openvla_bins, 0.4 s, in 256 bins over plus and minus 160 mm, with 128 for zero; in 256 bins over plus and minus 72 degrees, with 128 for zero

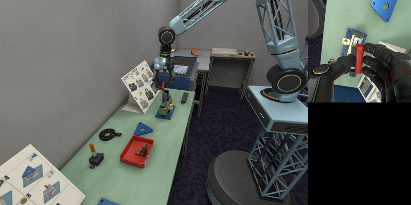R 54 -112 915, -2 81 59, -100 -6 4, 12, tips 0 -19 176, 30 16 177, 0 16 177, -30 16 178. Camera 1511, -4 -85 -53

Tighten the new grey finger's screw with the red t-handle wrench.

127 128 128 131 183 163 0 128 128 128 128 128 128 128 128 128 128 128 128
